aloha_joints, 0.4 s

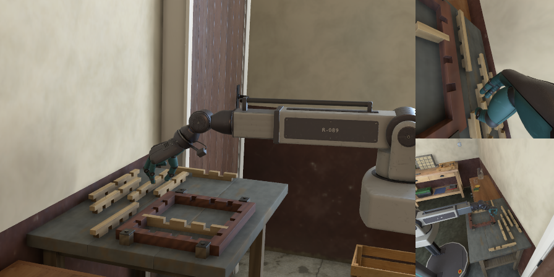R joints -6 88 102 4 -45 -41, 756 83 86, 25 -31 -92, 79 62 0, 31, tips 14 25 122, 24 70 123, 7 70 123, -9 32 79, -18 32 70. Torso joints 656. Base. Camera -1 1703 614, 34 -91 -22, -93 -35 3
[-0.113, 1.536, 0.102, 0.063, -0.788, -0.716, 0.33, 0.014, 0.025, 0.122, 0.024, 0.070, 0.123, 0.007, 0.070, 0.123, -0.009, 0.032, 0.079, -0.018, 0.032, 0.070, 0.656, 0.000, 0.000, 0.000]

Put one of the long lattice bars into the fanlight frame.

[-0.092, 1.533, 0.144, -0.237, -0.794, -0.327, 0.33, 0.015, 0.025, 0.122, 0.024, 0.070, 0.123, 0.007, 0.070, 0.123, -0.009, 0.031, 0.077, -0.018, 0.032, 0.070, 0.656, 0.000, 0.000, 0.000]
